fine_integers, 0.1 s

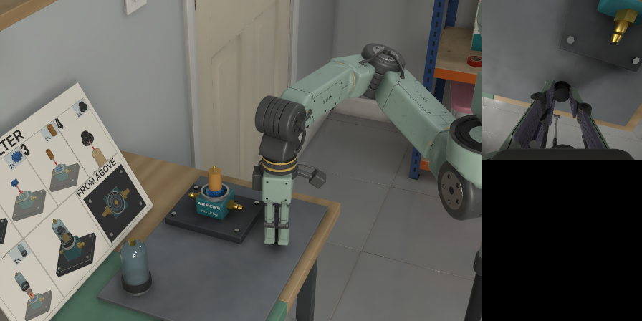R 573 -66 47, 0 0 -100, -19 -98 0, 23. Base. Camera 697 993 890, -4 -84 -54, -100 6 -1
57291,-6582,4670,-31223,3040,-29,2297,0,0,0

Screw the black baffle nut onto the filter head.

59007,-8083,7769,-31318,1812,-27,1345,-3,-10,0
